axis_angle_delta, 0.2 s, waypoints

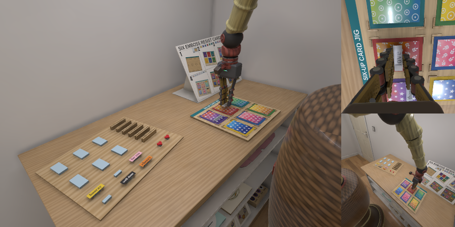R 540 -359 51, -1 0 -100, -100 4 1, 16. Base. Camera 119 435 489, 61 -62 -49, -73 -68 -5

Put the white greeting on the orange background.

position: 0.0 0.2 0.0; rotation: -0.96 -0.28 0.08 0.1; gripper: 1.2
